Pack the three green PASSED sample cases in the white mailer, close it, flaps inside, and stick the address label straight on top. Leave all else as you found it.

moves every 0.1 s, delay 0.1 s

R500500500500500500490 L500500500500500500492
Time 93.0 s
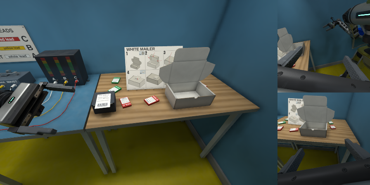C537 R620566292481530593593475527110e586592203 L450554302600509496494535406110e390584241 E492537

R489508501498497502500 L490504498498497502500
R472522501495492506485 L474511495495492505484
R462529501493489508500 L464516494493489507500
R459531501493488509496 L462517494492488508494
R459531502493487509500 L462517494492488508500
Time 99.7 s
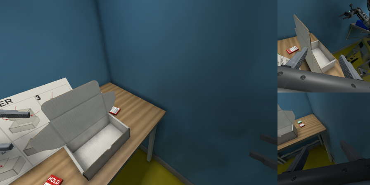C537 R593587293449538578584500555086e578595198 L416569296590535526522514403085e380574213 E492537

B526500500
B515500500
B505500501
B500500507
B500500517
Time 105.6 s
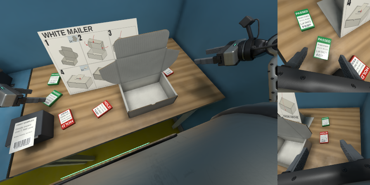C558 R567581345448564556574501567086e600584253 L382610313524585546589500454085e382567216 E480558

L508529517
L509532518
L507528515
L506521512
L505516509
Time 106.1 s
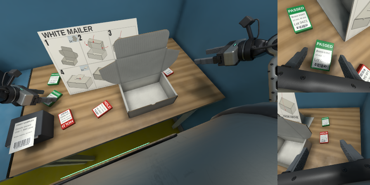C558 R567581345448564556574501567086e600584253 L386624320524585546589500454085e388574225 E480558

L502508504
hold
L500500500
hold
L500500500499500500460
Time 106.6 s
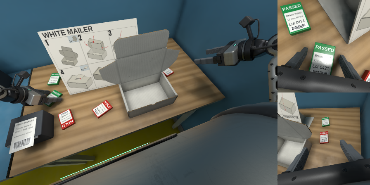C558 R567581345448564556574501567086e600584253 L387627322524585546589500454085e389575226 E480558

L500500500499500500460
L500500500500500500460
L500500500500500500490
L500500500500500500490
L500500500500500500490
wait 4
R488488515492501502500 L499481497500501500500
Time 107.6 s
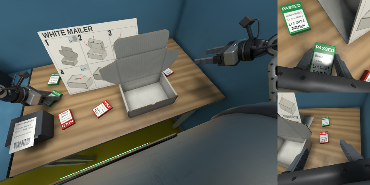C558 R566580346447565555574503567086e600584253 L387626322524586545589500454055e389574227 E480558

R475477529485502504500 L501463493e491491492
R468478534483502502500 L513457494500503500500
R464484532485502501500 L527461494500505499500
R463492530487501499500e499468553 L534467493500505499500
R463500528489500498500e486480549 L538475492499505499500
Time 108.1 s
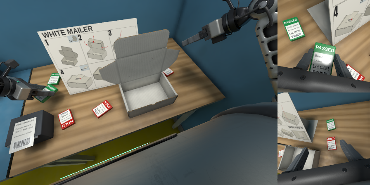C558 R549572362447576538575522562086e606566285 L397606319527586544586500449055e384570223 E480558

R464510528491500497500e474492545 L542481491499505499500
R464519529492500495500e464501541 L546484490500505499500
R467528529493499492500 L550488489500505499500
R471536529495499490500 L550490489499504499500
R479542529497499488500 L550492489499504499500
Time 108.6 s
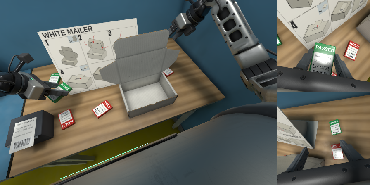C558 R531586379459588524578520559086e588565306 L425598312531586540581498441055e386571224 E480558

R486546528498498486500 L551494490500504499500
R493548527499498484500 L551496491500504500500
R498549526501499483500 L551497491500503500500
R500534518502499488500 L551498492500503499500e521517520
R500514507501499495500 L551499494500503499500
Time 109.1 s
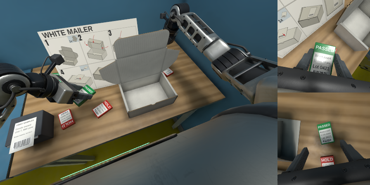C558 R529608392482596523580501560086e572564315 L453596307535586538577498436055e394578233 E480558

L552500495500503500500
R499501500 L552501496
L551502498500502500500
L551503501
L551503504501501500500
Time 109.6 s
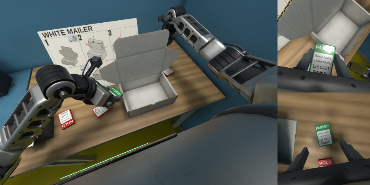C558 R529608392482596523580500561086e571564315 L479597306536586537575498433055e410585247 E480558

L550503507501501500500e540507523
L549504512e541503523
L547504518e540498524
L542503526501500501500e538493524
L537502533e535489523
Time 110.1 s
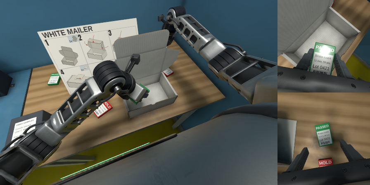C558 R529608392482596523580500561086e571564315 L506599315535586538574499433055e432586261 E480558

L524501526
hold
L500500502
hold
hold
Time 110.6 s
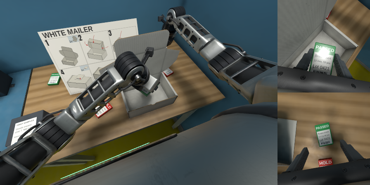C558 R529608392482596523580500561086e571564315 L512600321535586538574500433055e438583265 E480558

Re503497501 L499500500
Re508490503
Re511485504
Re510483505
Re509483505
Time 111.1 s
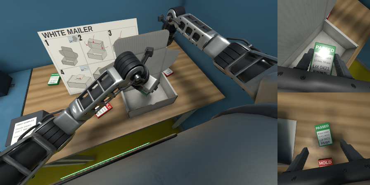C558 R529608392482596523579500561086e575558317 L512600321535586538574500433055e438583265 E480558

Re508483505
Re507483504
Re505483504
Re504483504
Re503482505
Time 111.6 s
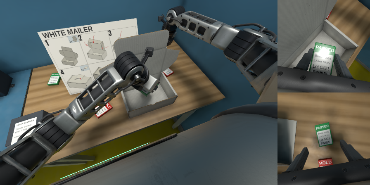C558 R529608392482596523580500561086e578549319 L512600321535586538574500433055e438583265 E480558

Re502482505
Re501483504
Re500483504
Re499483504
Re498484504
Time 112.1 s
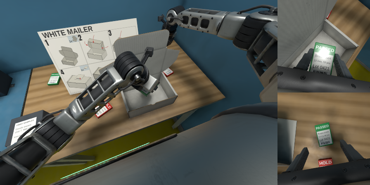C558 R529608392482596523580500561086e578539321 L512599321535586538574500433055e438583265 E480558

Re497486504
hold
hold
L499516502
R500503501 L499533504
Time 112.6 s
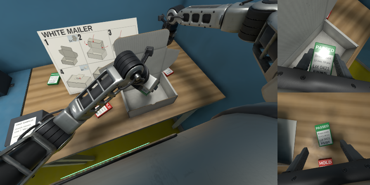C558 R529608392482596523580500561086e578535322 L512602322535586538574500433055e438584264 E480558

R497517504 L498539505
R494531508 L498537505
R493535508 L498534504
R494531508 L499530503
R495524506 L499521501
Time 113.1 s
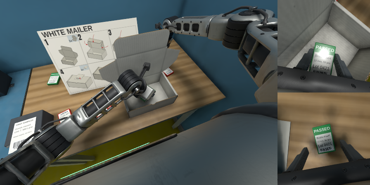C558 R526623396482596523579501561086e568544324 L511623324535586538574500433055e437588259 E480558

R496517504 L499514500
R499509502 L500507500
hold
hold
R500500500500500500460 L500500500500500500519
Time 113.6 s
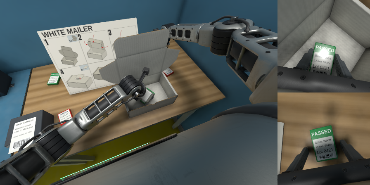C558 R525627397482596523579500561086e565547324 L511625324535586538574500433055e437589258 E480558

R500500500500500500460
R499500500500500500460
R500500500500500500490
R500500500500500500490
R500500500500500500490
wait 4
R505481496500501499500 L501477497
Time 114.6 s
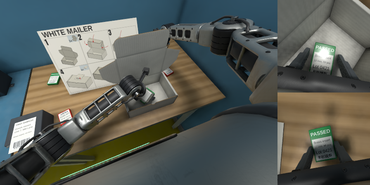C558 R525627397482596523580500561055e565547324 L511625324535586538574500433074e437589258 E480558

R511463492499503497500 L502454495e502492509
R520457488497506493500 L502446493
R527461485495509489500 L498449491
R530462484494511487500 L484462484499500498500
R531461482494511487500 L468476477498499496503
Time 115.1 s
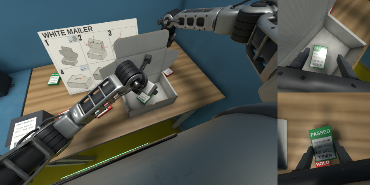C558 R535608391496598520585493552055e577532323 L510602320536585538574499433074e434585262 E480558

R530459478495511488500 L457487476497499496500e465507478
R528459475496510489500 L453493478497499496500e463506473
R525460472496509490500 L450496482497498496500e461504470
R522460469497509490500e517478489 L448498485497497497500
R517461466497508492500 L447500487497496497500
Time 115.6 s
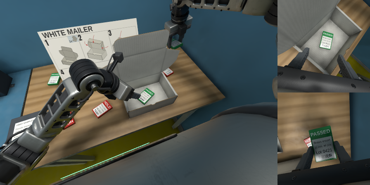C558 R550586377519597511591478536055e587520317 L485596309541584536576491435077e414587248 E480558

R513463462497507493500 L447501489498496498503
R508466459498506495500 L447502492499495498500
R502469456499505496500 L447502494498495499500
R496474454500504497500 L446503497498494499500
R490480453500503498500 L446504499499493500500
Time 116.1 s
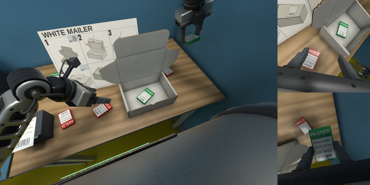C558 R554566353531595507591469526055e597514310 L453596304541584537581485444080e395581229 E480558

R483488452500502500500 L446504501500492500500e482487471
R478495453501501502500 L446504503500492501504e486487475
R473503455502501503500 L445506506499491501500e488487481
R468510459502500504500 L446506509500490501503
R465519464502499506500e486497511 L447507512500490502500
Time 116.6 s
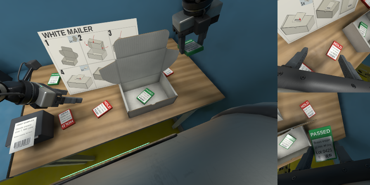C558 R542565330528595510593470522055e596513310 L425599306534584542589485457085e387574217 E480558

R464525469503498508500e482500513 L447507516500489503500
R464532476504497509500e480504515 L448508520501488503500
R464537482505496510500 L450509523502488503500
R464540488505495512500 L454509528502487503500
R465543493505494514500 L457509533502486504500
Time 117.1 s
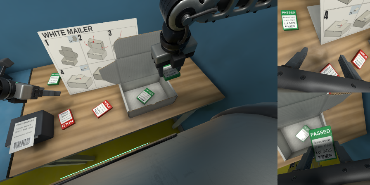C558 R521583317510597520595484526055e586516318 L394604318519585550597490479085e386572221 E480558

R467545498506493515500 L461510539502485505500
R471543501506494514500 L465510543503485505500
R482527501504496509500 L472510546504484505500
R494509500501498504500e499504500 L478509545504485505500
L488505529502491504500
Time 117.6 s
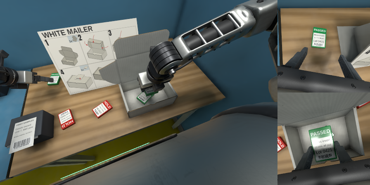C558 R510600316490596528594500534055e581526321 L376609341497583556600499507085e392573240 E480558

L497501510501496502500
hold
hold
R499515503
R498529505 L500503502
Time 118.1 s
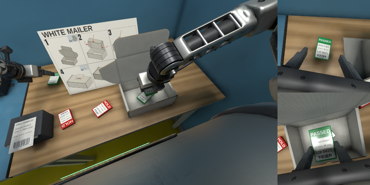C558 R510600317490596527594500534055e581527321 L375609344494582557599500510085e393573242 E480558

R497534505 L499515510
R497533505e491515503 L499526519
R498529504 L499529521
R499524503 L498526519
R500518501 L498521515
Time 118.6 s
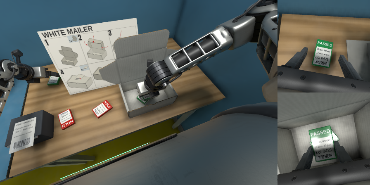C558 R509618319490596527594500534055e577537322 L375621351494582557599500510085e399573252 E480558

R500512500 L499515511
R500506500 L500508505
hold
L500500500
hold
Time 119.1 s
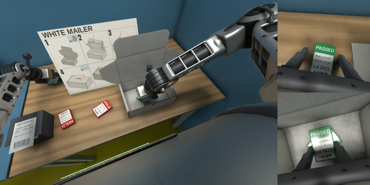C558 R508623319490596527594500534055e576539322 L374626355494582557599500510085e401572256 E480558

R500499500500500500519 L500500500500500500460
L500500500500500500460
L500500500500500500460
L500500500500500500490
L500500500500500500490
L500500500500500500490
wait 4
R501482497 L500483495
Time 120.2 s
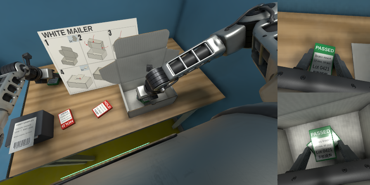C558 R508622319490596527594500534074e576539322 L374626355494582557599500510055e401572256 E480558

R502463494 L499467487
R505456493e510475498 L496463476e483503472
R506458493e511475497 L495467468
R509458495 L500468465
R510461496 L508468466
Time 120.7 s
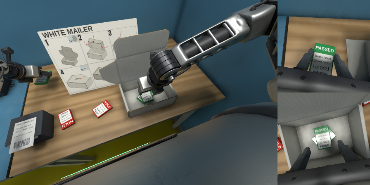C558 R511600316490596527594500534074e584527320 L374608342494582557599501510055e392573240 E480558

R507477498 L517468469
L525470473
R500500500 L532472478
L536474482
L540476486
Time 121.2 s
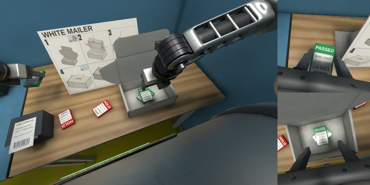C558 R513594315490596527594500534074e586524318 L390590327494582557599501510055e387572229 E480558

L542477489
L543478491
L541481493
L525489496
L508496499
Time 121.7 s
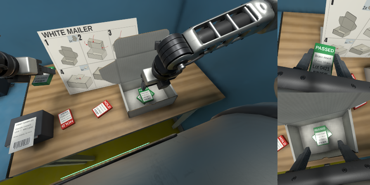C558 R513594315490596527594500534074e586524318 L408582323493582557599501511055e389572233 E480558

hold
hold
B499500499
B491500494
B476500486
B460501477
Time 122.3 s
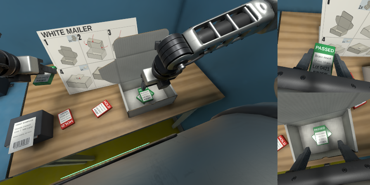C558 R513594315490596527594500534074e587524317 L408582323494582557599500510055e389572233 E480558

L502498498 B451501471
R501499499 B450501470
B456501473
B468501480
L499500500 B484501490
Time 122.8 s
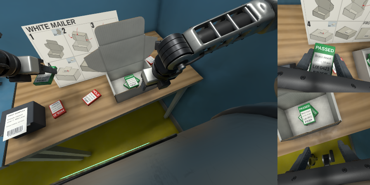C558 R513594316490596528594500534074e586524319 L408581323494582557599500510055e388573234 E480558

hold
hold
hold
R500500499
hold
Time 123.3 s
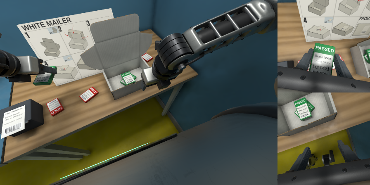C558 R513594316490596527594500534074e586524318 L408581323494582557599500510055e389572234 E480558

hold
hold
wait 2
R498499502500499500500
R495498504500497500500e500503501
R493497507500495500500e500507500
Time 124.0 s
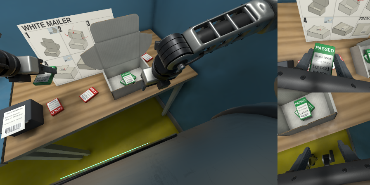C558 R512594316489596527593500536074e586525319 L408582323494582557599500510055e389573234 E480558

R492496510500493501500e502509499 Le500501500
R489494513500491501500e503511500
R488492515500490501500e501511500
R488492516499488501500e502514499
R488490519499487502500e504516497 Le500498499
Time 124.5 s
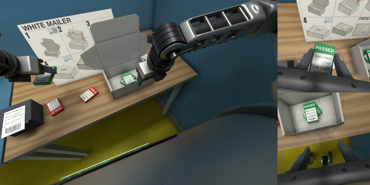C558 R506589324484596524585502552074e587529318 L408580323494582557599500510055e389572234 E480558

R490488522500487503500e504518496
R493488524500486504500e505517495
R495488525500485504500e504518495
R498486527501485505500e504518494
R503486528501486505500e505518493
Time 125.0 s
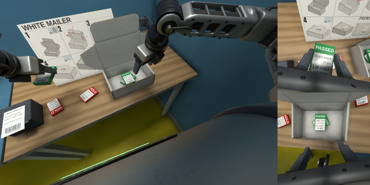C558 R503583337471594517568507573074e589540316 L408581323494582557599500510055e389572234 E480558

R508486529502486506500e506517492
R511487529503486507500e506517491
R515488529503486507500e507517490
R519489527504487507500e507514490
R522490525505488507500e508513489
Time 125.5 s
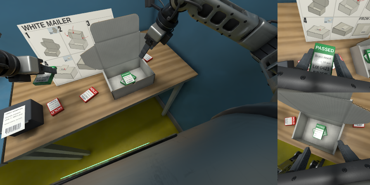C558 R510576353456589512545511588074e593549311 L408581323494582557599500510055e389572234 E480558

R524492523505489507500e508512489
R525493521506491507500e507511490
R525494519506492507500e507509490
R524495516506493506500e506507491
R522496513506494505500e505506492
